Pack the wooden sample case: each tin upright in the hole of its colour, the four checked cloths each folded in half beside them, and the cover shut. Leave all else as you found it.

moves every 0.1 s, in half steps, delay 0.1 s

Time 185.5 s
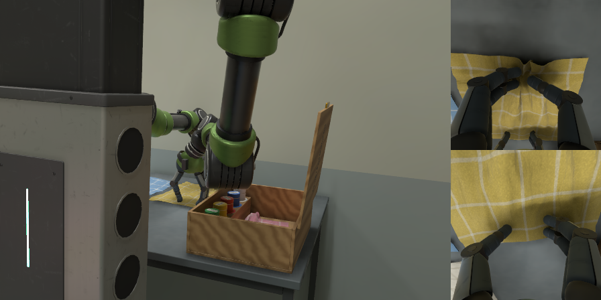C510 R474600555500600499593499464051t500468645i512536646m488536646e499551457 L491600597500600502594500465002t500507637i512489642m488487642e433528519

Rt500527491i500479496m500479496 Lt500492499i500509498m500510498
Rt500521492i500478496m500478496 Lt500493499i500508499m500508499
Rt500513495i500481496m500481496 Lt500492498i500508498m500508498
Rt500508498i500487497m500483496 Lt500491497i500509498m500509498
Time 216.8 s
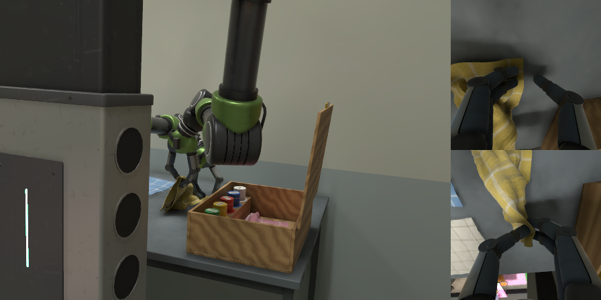C510 R469581536500600500593500464000t500498640i512509645m488510645e500534439 L487599569519597489592478467023t500521645i512482646m488481646e422524499

hold
Li500501502m500502501
Li500500502
L534440537m500501501
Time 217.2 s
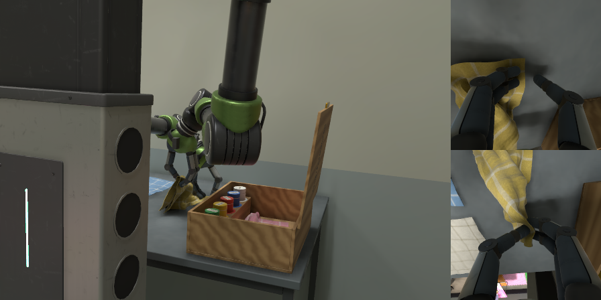C510 R469580536500600500593500464000t500498640i512509645m488510645e500534439 L487599569520597489592477467022t500521645i512483646m488482647e422524499

L532438536i500499502m500500501
L532434534517500486500i500499502
L532432534i500498502
L529432534m500500499
Lm500499499
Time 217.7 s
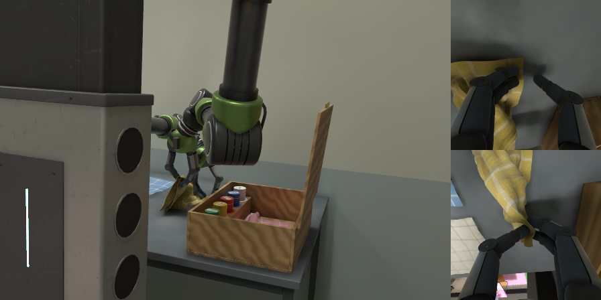C510 R469581536500600500593500464000t500498640i512509645m488510645e500534438 L488598569521597488591476467023t500521645i512479648m488482648e421524498

L521436537i500501500m500498499
R497502496 Li500501499
L516442534i500500498
hold
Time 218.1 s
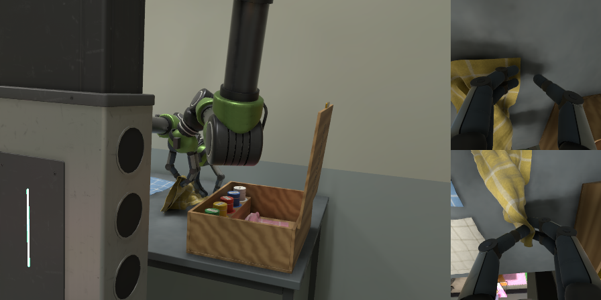C510 R469580536500600500593500464000t500498640i512509645m488510645e500534438 L489597569523597489591475467024t500521645i512480648m488481647e421524498

hold
hold
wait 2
L517444532
hold
